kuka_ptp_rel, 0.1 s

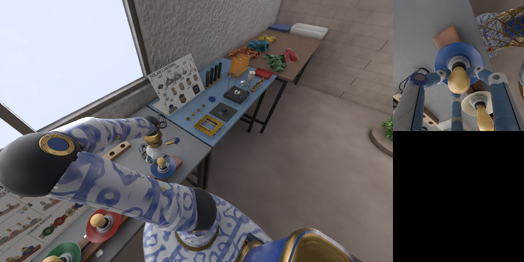R joints -46 42 -78 137 58 49 165, 354 -104 944, 1 -1 -100, -53 85 -2, 36, tips 0 -25 146, 24 11 146, -25 9 146. Torso joints 581. Base. Camera -11 90 1602, 40 -51 -76, -78 -62 0

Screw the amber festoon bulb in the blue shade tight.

PTP_REL {A1 0.07, A2 -0.02, A3 0.01, A4 0.00, A5 -0.02, A6 0.00, A7 -0.06}
GRIP(37.1)
SET_thumb({thumb_x 0.0, thumb_y -1.0, thumb_z 0.3})
SET_middle({middle_x -1.3, middle_y 1.2, middle_z 0.3})
